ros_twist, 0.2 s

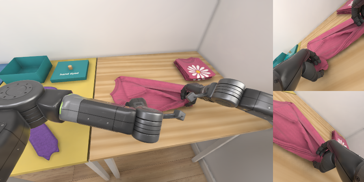R 472 -330 28, 8 0 -100, 100 0 8, 26, tips 15 26 124, 21 67 125, 4 67 125, -13 68 121, -28 70 109. L 424 -92 35, 14 0 -99, -99 1 -14, 27, tips 15 -26 125, 21 -67 125, 4 -68 125, -12 -68 122, -27 -70 109. Base. Camera 164 -19 477, 67 -14 -73, -18 -98 3

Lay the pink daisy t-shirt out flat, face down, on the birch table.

right_twist: {linear: {x: 0.000, y: 0.000, z: 0.000}, angular: {x: 0.00, y: 0.00, z: 0.00}}
right_gripper: {position: 0.029}
right_thumb: {thumb_x: 0.000, thumb_y: 0.000, thumb_z: 0.000}
right_index: {index_x: 0.000, index_y: 0.000, index_z: 0.000}
right_middle: {middle_x: 0.000, middle_y: 0.000, middle_z: 0.000}
right_ring: {ring_x: 0.000, ring_y: 0.000, ring_z: 0.000}
right_little: {little_x: 0.000, little_y: 0.000, little_z: 0.000}
left_twist: {linear: {x: 0.000, y: 0.000, z: 0.000}, angular: {x: 0.00, y: 0.00, z: 0.00}}
left_gripper: {position: 0.029}
left_thumb: {thumb_x: 0.000, thumb_y: 0.000, thumb_z: 0.000}
left_index: {index_x: 0.000, index_y: 0.000, index_z: 0.000}
left_middle: {middle_x: 0.000, middle_y: 0.000, middle_z: 0.000}
left_ring: {ring_x: 0.000, ring_y: 0.000, ring_z: 0.000}
left_little: {little_x: 0.000, little_y: 0.000, little_z: 0.000}
cmd_vel: {linear: {x: 0.000, y: 0.000}, angular: {z: 0.00}}
